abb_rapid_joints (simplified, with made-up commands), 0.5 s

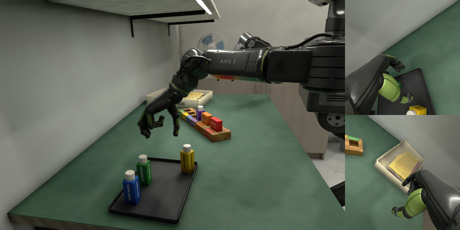R joints 66 69 -47 126 66 -87 49, 442 -285 148, 1 0 -100, 100 1 1, 41, tips 15 8 124, 15 85 125, 6 44 75, -10 40 66, -21 39 59. L joints 121 75 -120 101 71 -61 48, 512 435 117, 1 -1 -100, -96 -29 -1, 67, tips 15 -6 124, 24 -88 125, 6 -88 126, -10 -40 66, -22 -39 60. Torso joints 316. Base. Camera 237 1017 382, 36 -88 -32, -93 -36 -5
T_ROB_R: MoveAbsJ [66.2,69.3,-47.3,125.9,65.6,-87.3,49.1], v10, fine, tool0;
T_ROB_R: g_MoveTo 41.4;
T_ROB_R: Set_thumb [15.0,8.1,124.5];
T_ROB_R: Set_index [14.9,85.4,125.3];
T_ROB_R: Set_middle [6.0,43.5,74.5];
T_ROB_R: Set_ring [-9.9,40.1,65.9];
T_ROB_R: Set_little [-21.4,38.7,59.2];
T_ROB_L: MoveAbsJ [121.3,75.1,-120.2,101.3,71.0,-61.2,48.4], v10, fine, tool0;
T_ROB_L: g_MoveTo 66.6;
T_ROB_L: Set_thumb [14.9,-5.9,124.4];
T_ROB_L: Set_index [23.6,-87.5,125.4];
T_ROB_L: Set_middle [6.2,-87.6,125.6];
T_ROB_L: Set_ring [-10.0,-39.9,65.6];
T_ROB_L: Set_little [-21.7,-39.0,59.8];
Set_torso [315.9];
Set_base [0.0,0.0,0.0];

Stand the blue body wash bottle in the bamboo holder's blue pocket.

T_ROB_R: MoveAbsJ [66.2,69.3,-47.3,125.8,65.6,-87.4,49.1], v10, fine, tool0;
T_ROB_R: g_MoveTo 41.0;
T_ROB_R: Set_thumb [14.9,8.2,124.5];
T_ROB_R: Set_index [15.0,85.1,125.2];
T_ROB_R: Set_middle [5.7,43.5,74.0];
T_ROB_R: Set_ring [-9.9,40.1,65.5];
T_ROB_R: Set_little [-21.1,38.8,59.2];
T_ROB_L: MoveAbsJ [116.4,78.3,-115.6,77.6,89.7,-54.1,8.5], v300, fine, tool0;
T_ROB_L: g_MoveTo 67.2;
T_ROB_L: Set_thumb [14.9,-6.0,124.4];
T_ROB_L: Set_index [23.5,-87.7,125.4];
T_ROB_L: Set_middle [6.2,-87.8,125.6];
T_ROB_L: Set_ring [-10.0,-39.9,65.7];
T_ROB_L: Set_little [-21.5,-39.0,59.8];
Set_base [0.1,-0.2,0.0];
